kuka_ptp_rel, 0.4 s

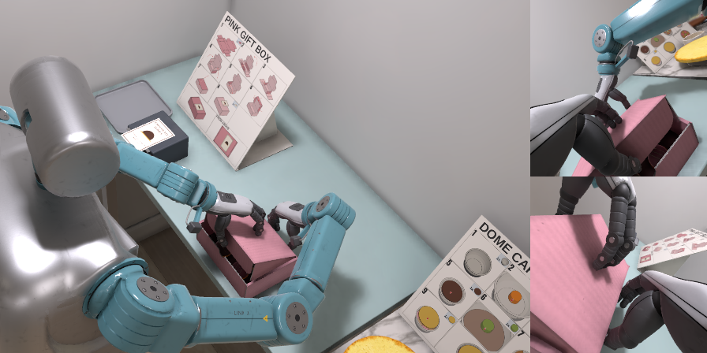R joints 61 22 -48 64 81 -76 -52, 555 -118 46, -10 2 -99, 20 98 0, 50, tips 15 14 125, 21 79 125, 4 79 125. L joints 55 11 -71 111 14 -80 64, 453 -83 103, 10 -22 -97, -93 34 -17, 63, tips 15 -7 124, 21 -85 125, 5 -86 125. Torso joints 291. Base. Camera -227 -692 1319, 51 43 -74, 73 -67 11

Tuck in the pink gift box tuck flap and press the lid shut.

R: GRIP(49.8)
L: PTP_REL {A1 -4.27, A2 2.49, A3 -3.40, A4 2.80, A5 -11.95, A6 4.86, A7 3.23}
L: GRIP(48.3)
L: SET_thumb({thumb_x -0.1, thumb_y -1.9, thumb_z 0.7})
L: SET_middle({middle_x -0.9, middle_y 0.4, middle_z 0.0})
